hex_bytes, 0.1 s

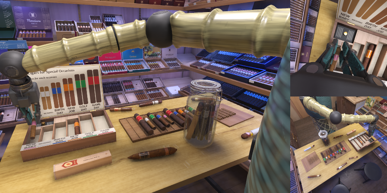R -434 331 625, -12 95 30, 92 0 39, 16. Base. Camera 1189, 0 36 93, 100 -1 0

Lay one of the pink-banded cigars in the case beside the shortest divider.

7D480A845800800800E3A800800800
